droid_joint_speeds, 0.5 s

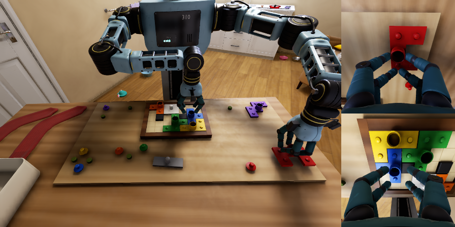R joints 78 11 -89 100 -100 91 -1, 368 44 85, -3 0 -100, 0 -100 0, 36, tips 19 -26 131, 19 26 131, -19 24 131, -19 -24 131. L joints 86 48 -98 64 -85 78 15, 569 360 65, 0 -4 -100, 100 -1 0, 25, tips 19 20 131, 19 -21 131, -19 -8 128, -19 9 127. Torso joints 676. Base. Camera 881 -23 522, -74 -3 -67, 0 100 -4

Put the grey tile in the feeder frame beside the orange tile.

[0.07, 0.07, 0.06, -0.81, 0.08, -0.06, -0.92, 0.68, 0.000, 0.000, 0.000, 0.000, 0.000, 0.000, 0.000, 0.002, -0.001, 0.000, 0.000, 0.000, 0.14, 0.26, 0.00, 1.03, -0.10, 0.07, 0.78, 0.91, 0.000, -0.007, -0.003, 0.000, 0.012, -0.005, 0.000, 0.011, -0.004, 0.000, -0.012, -0.004, 0.003, 0.000, 0.000, 0.000]
